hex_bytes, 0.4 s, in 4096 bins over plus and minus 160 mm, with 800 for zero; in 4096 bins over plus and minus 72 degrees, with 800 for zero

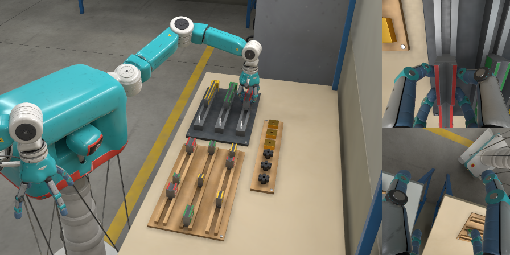R -353 726 769, 0 100 0, 64 1 77, 126, tips 0 -73 123, 72 0 123, 0 72 123, -72 0 123. L 233 928 1577, -1 100 0, -86 -1 -51, 36, tips 0 23 122, 26 0 122, 0 -26 122, -24 0 122. Base. Camera 1871, 0 56 83, 100 0 0

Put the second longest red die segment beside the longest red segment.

8008008008008008000008008008008008008008008008008008008007FC7FC821802806800D4F80080080080080080080080080D800800800800800800
